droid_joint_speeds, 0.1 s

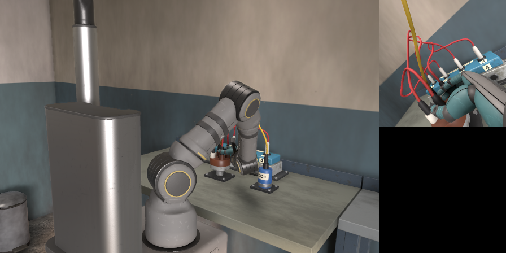R joints 30 41 32 114 116 51 -78, 549 175 124, 8 99 -12, 100 -8 -1, 21, tips 12 22 104, 17 56 105, 3 56 105. Torso joints 519. Base. Camera -478 -504 463, 75 63 -19, 64 -77 1

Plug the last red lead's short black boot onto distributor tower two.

[0.23, -0.18, -0.07, 0.15, -0.25, 0.16, 0.21, 0.73, 0.000, 0.000, 0.000, 0.000, 0.000, 0.000, 0.000, 0.000, 0.000, 0.000, 0.000, 0.000, 0.00]
